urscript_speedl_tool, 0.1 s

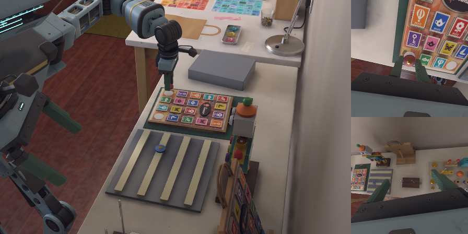R -189 499 541, 65 76 2, -3 5 -100, 110. L -31 895 1325, -1 100 1, -22 0 -98, 32. Base. Camera 951, -1 62 78, 100 1 0

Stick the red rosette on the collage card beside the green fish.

speedl(in_tool([0.000, 0.000, 0.000, 0.00, 0.00, 0.00]), a=5) # right
rq_move(0) # right
speedl(in_tool([0.001, 0.000, 0.060, 0.00, 0.00, 0.00]), a=5) # left
rq_move(195) # left
set_base([0.000, 0.000, 0.00])
